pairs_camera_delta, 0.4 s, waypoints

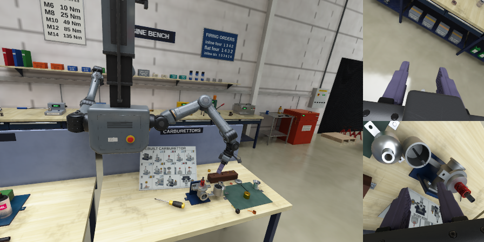R 267 351 1178, -43 90 11, -31 -3 -95, 44. L -818 -352 1619, -43 42 80, 80 -23 55, 47. Base. Camera 841, 9 -96 -27

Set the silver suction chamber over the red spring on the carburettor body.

R: position x=+27 y=+42 z=+32 rotation rx=+15.4 ry=-30.2 rz=-12.1 | L: position x=+0 y=+0 z=+0 | base forward=+0 left=+0 turn_left=+0.0
